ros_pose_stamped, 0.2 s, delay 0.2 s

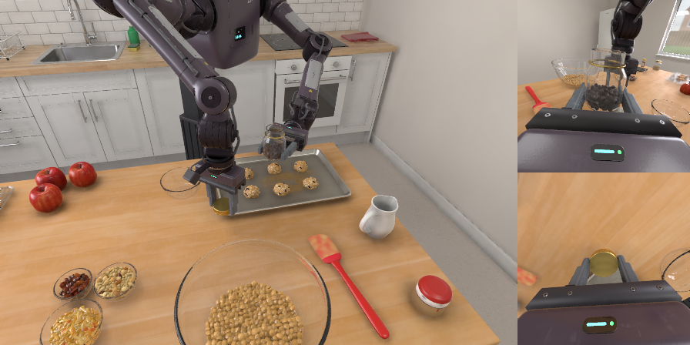R 401 -504 80, 0 0 -100, -100 -4 0, 51. L 446 -335 161, 5 -100 0, -100 -5 0, 59. Camera 770 -935 597, -42 69 -59, 85 53 0
right_pose: {position: {x: 0.4010, y: -0.5039, z: 0.0804}, orientation: {x: 0.723, y: -0.691, z: 0.000, w: 0.000}}
right_gripper: {position: 0.0507}
left_pose: {position: {x: 0.4455, y: -0.3351, z: 0.1615}, orientation: {x: 0.515, y: -0.486, z: 0.512, w: 0.486}}
left_gripper: {position: 0.0592}

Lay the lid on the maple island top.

right_pose: {position: {x: 0.3964, y: -0.5223, z: 0.0235}, orientation: {x: 0.704, y: -0.710, z: 0.002, w: 0.000}}
right_gripper: {position: 0.0413}
left_pose: {position: {x: 0.4457, y: -0.3348, z: 0.1620}, orientation: {x: 0.514, y: -0.485, z: 0.513, w: 0.487}}
left_gripper: {position: 0.0502}
